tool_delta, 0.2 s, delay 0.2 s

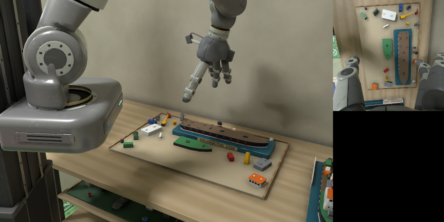R 122 340 1006, -19 97 13, 58 1 81, 152, tips 0 -93 176, 30 123 159, 0 90 178, -30 124 158. Base. Camera 567, 0 39 92, 100 -1 0

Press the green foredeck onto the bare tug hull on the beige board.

R523527516497503506500t500500500i500502498m500500500r500501499 B500500500
